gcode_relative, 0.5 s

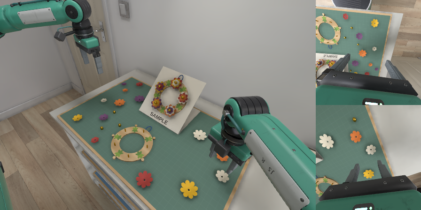R 596 -262 115, -1 -1 -100, -17 -99 1, 56. L 512 328 250, 0 0 -100, 0 100 0, 110. Base. Camera 266 -315 574, 53 54 -65, 72 -70 1

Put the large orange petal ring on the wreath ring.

T1 G91 G1 X17.4 Y-18.4 Z-58.9 A0.4 B-0.2 C-2.0 S55.8
